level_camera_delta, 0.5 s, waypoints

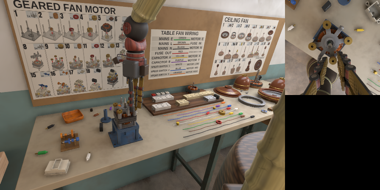R -20 288 552, 0 100 0, 46 0 89, 25. Camera 459, 2 41 91, 100 -4 0

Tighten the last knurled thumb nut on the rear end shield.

R501495500500424500500
